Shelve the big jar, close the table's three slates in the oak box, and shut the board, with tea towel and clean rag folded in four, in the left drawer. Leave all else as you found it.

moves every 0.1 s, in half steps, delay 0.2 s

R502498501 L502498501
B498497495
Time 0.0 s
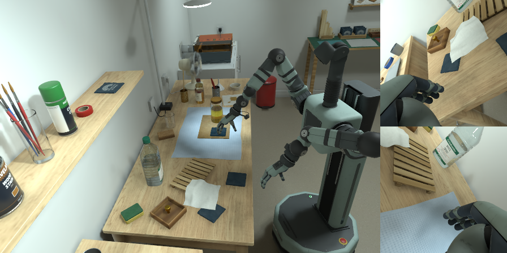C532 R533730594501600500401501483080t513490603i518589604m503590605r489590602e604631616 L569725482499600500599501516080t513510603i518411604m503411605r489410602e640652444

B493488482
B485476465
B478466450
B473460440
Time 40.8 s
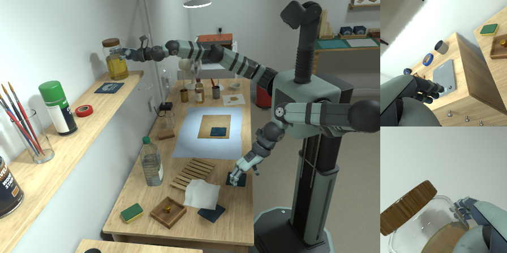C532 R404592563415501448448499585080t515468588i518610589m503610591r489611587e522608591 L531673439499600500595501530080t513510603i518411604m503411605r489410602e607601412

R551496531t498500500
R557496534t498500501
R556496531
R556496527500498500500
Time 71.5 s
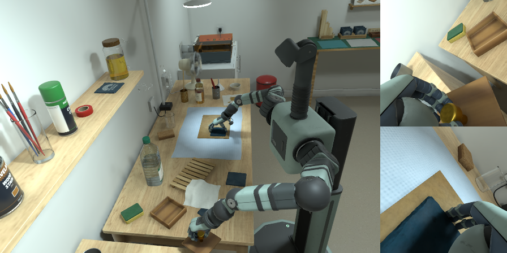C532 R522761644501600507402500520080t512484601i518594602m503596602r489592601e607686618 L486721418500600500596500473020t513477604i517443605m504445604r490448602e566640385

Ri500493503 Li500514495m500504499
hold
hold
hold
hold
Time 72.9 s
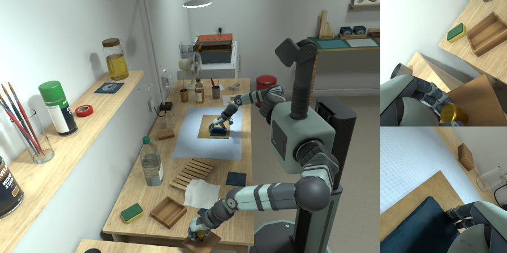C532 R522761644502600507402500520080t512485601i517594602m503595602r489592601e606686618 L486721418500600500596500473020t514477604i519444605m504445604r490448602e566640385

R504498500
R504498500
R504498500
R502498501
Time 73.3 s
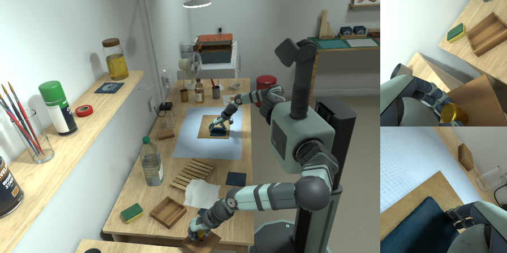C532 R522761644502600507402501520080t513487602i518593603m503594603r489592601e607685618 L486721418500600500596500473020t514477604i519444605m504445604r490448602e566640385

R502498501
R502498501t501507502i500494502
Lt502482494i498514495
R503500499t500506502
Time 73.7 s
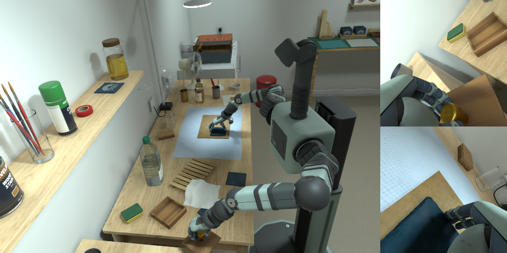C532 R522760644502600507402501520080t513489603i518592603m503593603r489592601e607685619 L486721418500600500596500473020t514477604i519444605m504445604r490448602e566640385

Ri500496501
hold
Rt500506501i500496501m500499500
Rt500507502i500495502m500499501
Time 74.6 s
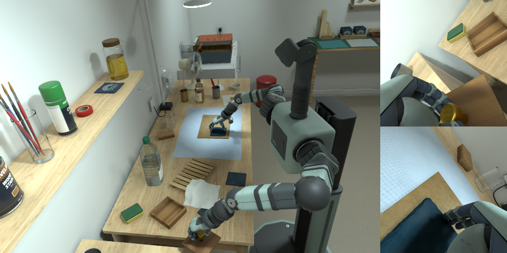C532 R522759644502600507402501520078t512497605i517586605m503588605r489592601e607685619 L486721418500600500596500473020t514477604i517444605m503445604r490448602e566640385

R511504501500518500500i500496501
R512506499500524500500t501500500i500499500m500497500r500501500
R514506498500528500500t502495499i500503499m500498500
R514504498499528497500t502494499i500505499
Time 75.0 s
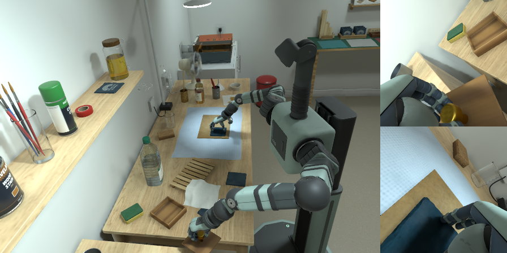C532 R523759644502600507405500531071t510500606i518581607m503587605r489592601e609686618 L486722418500600500596500474020t513477605i517444605m503445604r490448602e566640385

R514504498499528497500t502494498i500506498m500501500
R513502500500526500500t501496499
R515502501500526500500t501496499i500503499r500495501
R513502500498528499500t500496499i500503499r500496501
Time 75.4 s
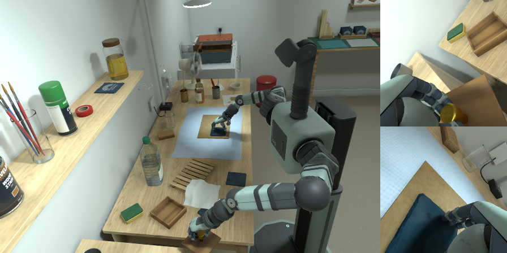C532 R525759643503600506413500549080t512495604i518586605m504589605r489593601e610687617 L486721418500600500596500473020t513477605i517444605m503445604r490448602e566640385

R500498500500494500500i500502500
Rm499498501
hold
hold
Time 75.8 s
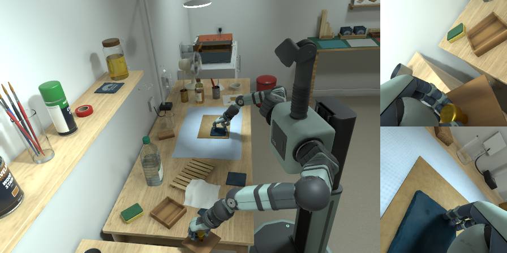C532 R526759643503600506414500551080t513491604i518589604m503588605r489589602e610686617 L486721418500600500596500473020t513477605i517444605m503445604r490448602e566640385

hold
R498498499i500501500
R496494500t500501501i500499500m500498500r500498500
R491490500
R488488501m500499500
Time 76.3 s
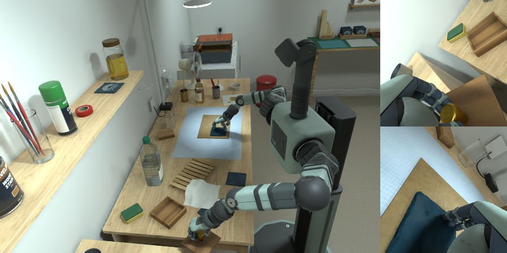C532 R525758643503600506414500551080t512491604i518587605m503588606r489589602e610686617 L486721418500600500596500474020t513477605i517444605m503445604r490448602e566640385

R488492501498492499500 Lt501482494
R491496500496484498500
R493498501495482497500
R492498503495482497500
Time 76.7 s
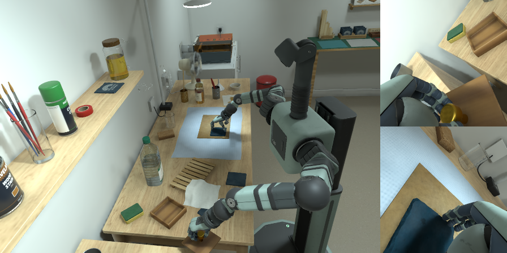C532 R522757643504600505411501546080t513492604i518586605m503587605r489587602e607685618 L486721418500600500596500473020t512477604i517444605m503445604r490448602e566640385

R492498503495482497500
R493498501495482497500
R493498501493482497500
R493500501494482495500
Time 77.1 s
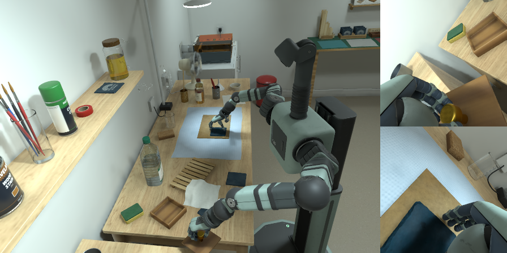C532 R520757644506600501406505533080t513492604i518586605m503587605r489587602e603683620 L486721418500600500596500473020t512477604i517444605m503445604r490448602e566640385

R493502501496484498500
R496504500496486498500
R500506500
R503506499
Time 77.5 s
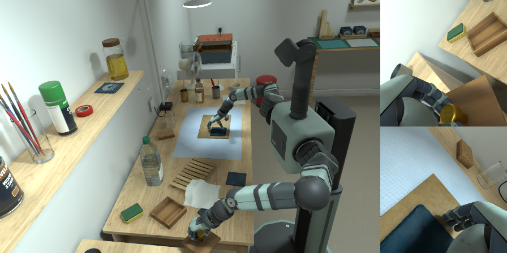C532 R519758644508600498403509521080t513492604i518586605m503587605r489587602e599681621 L486721418500600500596500473020t512477604i517444605m503445604r490448602e566640385

hold
hold
hold
R505500498
R508500497e505506498
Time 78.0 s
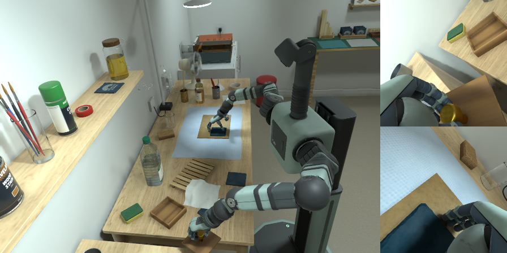C532 R519759644509600498402509520080t513492604i518586605m503587605r489587602e598681622 L486721418500600500596500473020t512477604i517444605m503445604r490448602e566640385

R512498497e511508496
R515496496
R518498495
R520500496
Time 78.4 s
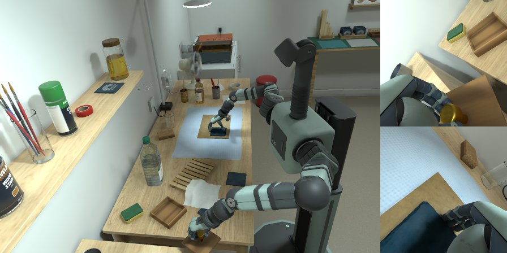C532 R521759644509600498402509520080t513492604i518586605m503587605r489587602e601683621 L486721418500600500596500473020t512477604i517444605m503445604r490448602e566640385

R519500498
R520500496
R518498495500498500500m501498500
R518498495
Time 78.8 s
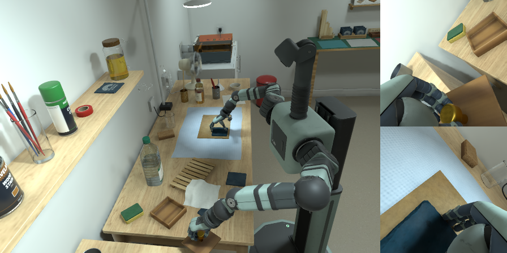C532 R524759643508600498402509520080t513492604i518587605m503588605r489587602e604683620 L486721418500600500596500474020t512477604i517444605m503445604r490448602e566640385

R518500495
R517500497
R519500498m500498500
R520500496
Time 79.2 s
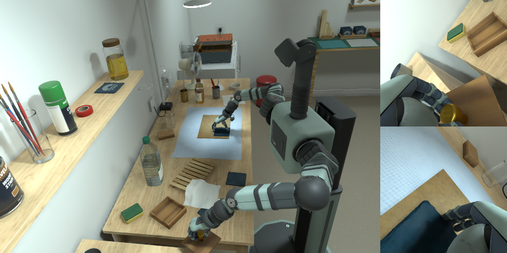C532 R527759643508600498402509519080t513492604i518587605m504587605r489587602e607683619 L486721418500600500596500473020t512477604i517444605m503445604r490448602e566640385

R518498495
R517498497
R517500497i500499500
R517500497
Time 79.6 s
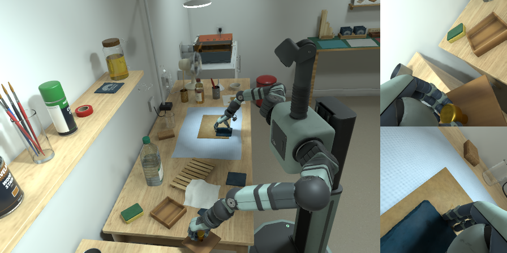C532 R531759642508600498402509519080t513492604i518587605m504587605r489587602e610683618 L486721418500600500596500473020t512477604i517444605m503445604r490448602e566640385

R518498495i500499500m499499500
R518498495i500498500
R514500498i500497501
R512500499i500496501
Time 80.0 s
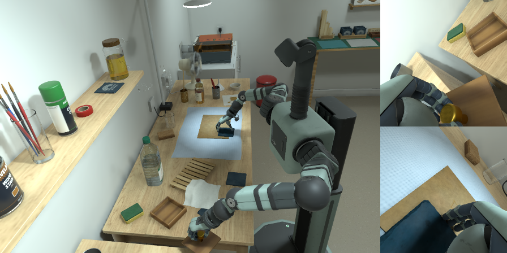C532 R534759641508600498402509519080t513492604i518586605m503586605r489587602e613682617 L486721418500600500596500473020t512477604i517444605m503445604r490448602e566640385

Ri500495502m500499501
Ri500494502
Ri499494501m500501500
Ri499494501
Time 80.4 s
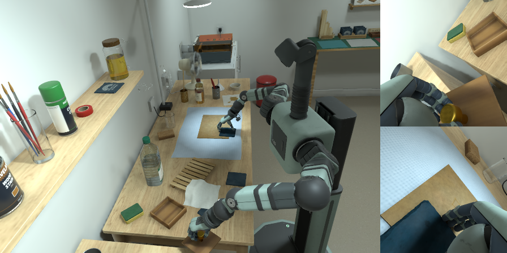C532 R535759641508600498402509519080t513492604i518584606m503586606r489587602e614682616 L486721418500600500596500473020t512477604i517444605m503445604r490448602e566640385

hold
Ri500497501
R504500497
R507500499 Lt503481494i500513496m500503499
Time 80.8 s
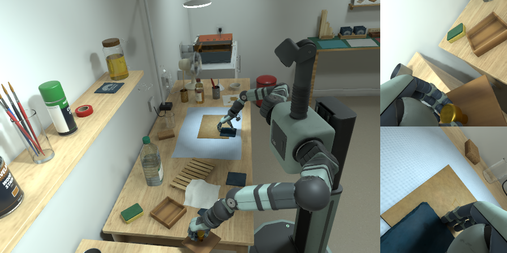C532 R535759641508600498402509519079t513492604i517581606m503587605r489587602e614682616 L486721418500600500596500473020t512477604i517444605m503445604r490448602e566640385

R512500499
R515500496
R518500495i500498500
R519500498
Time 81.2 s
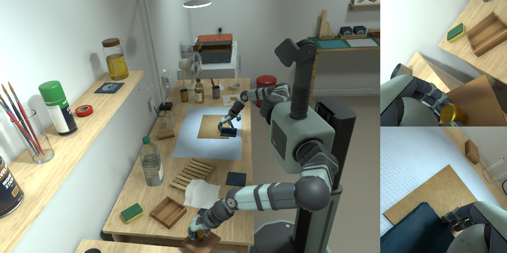C532 R537759641508600498402508519079t513492604i517581606m503587605r489587602e616682615 L486721418500600500596500473020t513477604i518444605m503445604r490448602e566640385

R517500497e512506493
R517500497i501499500
R517500497
R517500497i500498501
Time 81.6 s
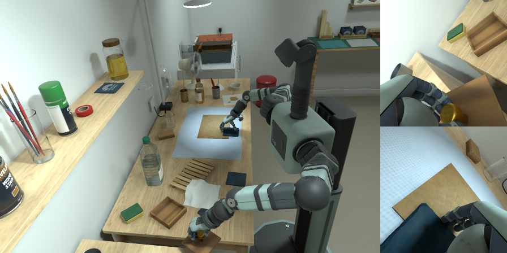C532 R540759640508600498402509519079t513492604i517581606m503587605r489587602e619683614 L486721418500600500596500473020t513477604i518444605m503445604r490448602e566640385

R518500495i500497501
R520500496
R519502498
R517502497
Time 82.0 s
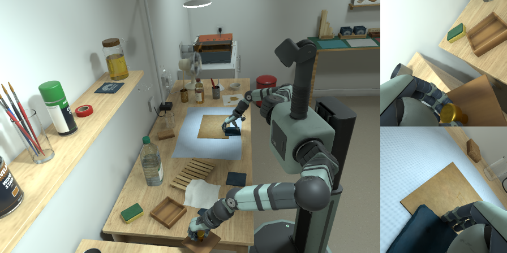C532 R544759640508600498402508519080t513492604i518582606m503587605r489587602e622682612 L486721418500600500596500474020t513477604i518444605m503445604r490448602e566640385

R518502495
R518500495i499498500
R517500497
R517500497
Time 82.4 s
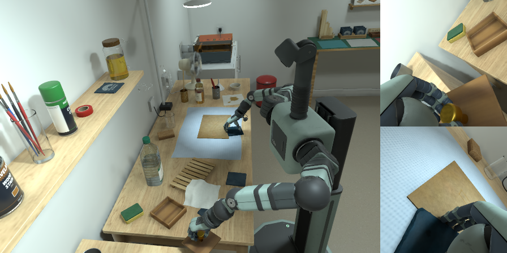C532 R547759639508600498402509519079t513492604i518581606m503587605r489587602e624682611 L486721418500600500596500473020t513477604i518444605m503445604r490448602e566640385

R517500497
R517500497
R517500497r500500501e509488495
R517502497e508482497
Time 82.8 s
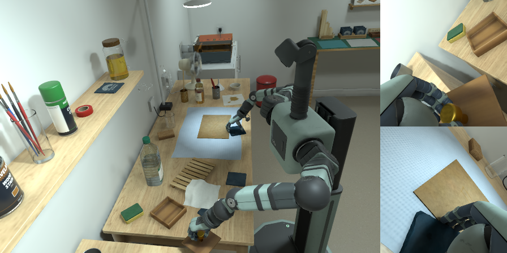C532 R550759638509600498402509519079t513492604i517580606m503587605r489587602e627681609 L486721418500600500596500473020t513477604i518444605m503445604r490448602e566640385

R518504495r500499501e508482497
R518502495i500501500e509486495
R520502496e505484498
R519502498m501499500r500498500e505482498
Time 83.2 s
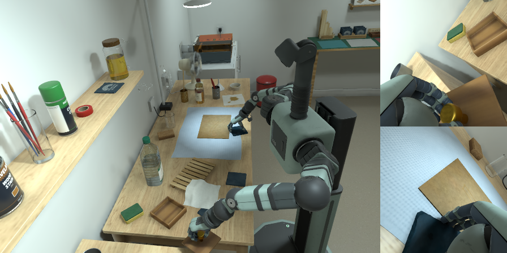C532 R554759637508600498402508519079t513492604i517581606m503587605r489588602e628678608 L486721418500600500596500474020t513477604i518444605m503445604r490448602e566640385

R519502498e505484498
R519502498e506484496
R517500497i500502500r500498500e503482499
R513500495i500503499e499482502
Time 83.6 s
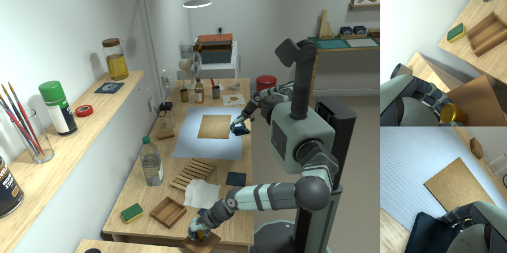C532 R557760637508600498402508519080t513492604i517582606m504587605r489587602e630674607 L486721418500600500596500473020t513477604i518444605m503445604r490448602e566640385

R510502498i500504499m500499501e499488502
Re500496500
R503500499
Rm499500500
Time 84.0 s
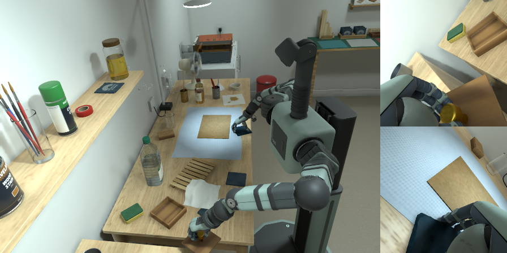C532 R559760637508600498402508519080t513492604i517583606m504587605r490587602e630671607 L486722418501600500596500474020t513477604i518444605m503445604r490448602e566640385

Rr500499501
R502496501500502500500t500498500i501505499m499502500r500501501
R500488504500504500500m500503500e497486505
R497484505502508501500r500502501e496476505
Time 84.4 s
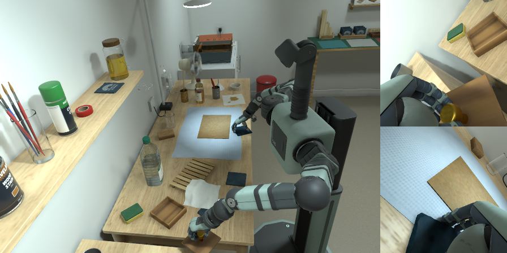C532 R559759637508600498402508520080t512491604i517584606m503587605r489587602e630671607 L486721418500600500596500473020t513477604i518444605m503445604r490448602e566640385

R498490504502518501500t500498500i500503499r500503500e495478502
R503496504503524499500m500501499r500503499e500480500
R503498504502526501500t500497499i500503499m500502499r500503498e494480504
R501498503504528502500t500498499e494478504
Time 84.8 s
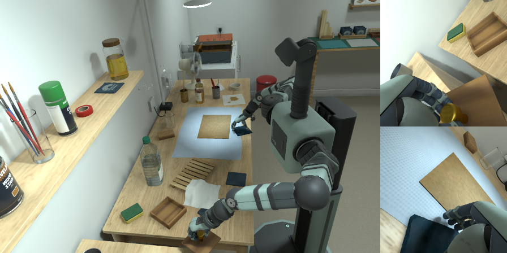C532 R559758638508600499405508531080t513490603i518589604m503590605r489590603e630667608 L486722418500600500596500474020t513477604i518444605m503445604r490448602e566640385

R504498502504528502500t500497498i500503498m500503498r500503498e491480505
R504500502502528501500t500498499i500502499m500502499r500502499e491482505
R503498504502526501500t500497498i500503498m500503498r500503498e485480508
R503498504504526502500t500498499i500503498m500502499r500501499e485480508
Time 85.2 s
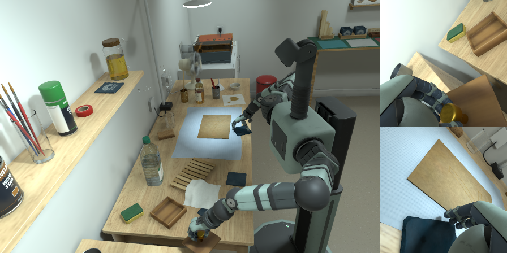C532 R559757638507600499414507551080t513487602i518590604m503592604r489593600e628662609 L486721418500600500596500474020t513477604i518444605m503445604r490448602e566640385

R504498502504528502500t500497498i500507496m500503498r500503498e482480509
R504500502502528501500t500498499i500505497m500502499r500501500e482484509
R504500502503526499500t500497498i500509495m500503498r500503498
R504498502504526500500t500498500i500505497m500501500r500501499
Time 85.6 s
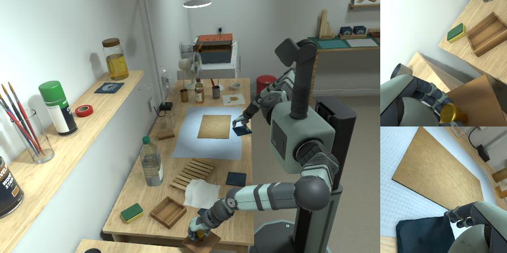C532 R559757639506600499426505567080t513484600i518592603m503595602r489596599e624658611 L486722418500600500596500473020t513477604i518444605m503445604r490448602e566640385

R504498502504526502500t500496498i500506496m500503498r500503498
R503500504502526501500t500499500i500503498m500501500r500501500
R503500504502528501500t499497498i500508495m500504498r500504498
R501498503504528502500t500502501i500501499m500499501r500499501
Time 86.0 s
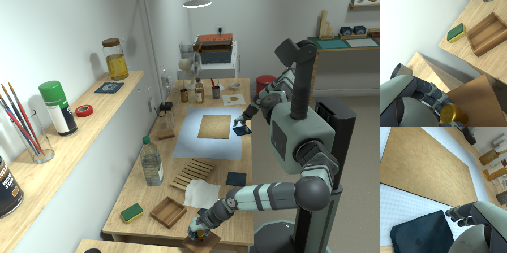C532 R559757640506600500441503581080t513481599i518595602m503598601r489598597e622659612 L486721418500600500596500473020t513477604i518444605m503445604r490448602e566640385

R502498501504526502500t500498498i500507495m500502498r500502498
R504500502502526501500t501500500i500502498m500499500r500499500
R504500502503528499500t499497497i500506495m500504497r500504497
R504500502503526499500t500499500i500502498m500501500r500501500
